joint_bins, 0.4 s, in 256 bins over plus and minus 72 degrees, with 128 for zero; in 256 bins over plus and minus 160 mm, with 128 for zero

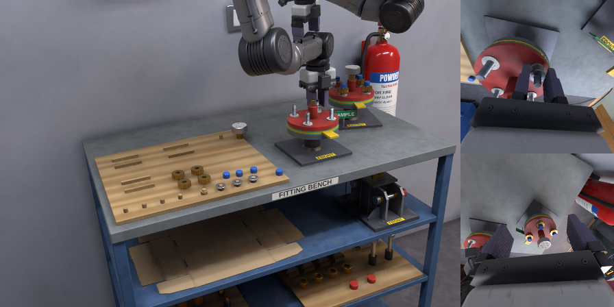R joints 8 22 -22 112 15 -108 0, 417 -243 291, 10 -13 -99, 43 -89 16, 94. L joints -9 -9 -55 84 -12 -86 52, 177 -119 134, 0 0 -100, -7 -100 0, 26. Torso joints 715. Base. Camera -942 685 609, 83 -37 -42, -44 -90 -6

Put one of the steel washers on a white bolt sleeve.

128 128 128 128 128 128 128 255 130 129 126 124 131 131 131 49 128 128 128 128
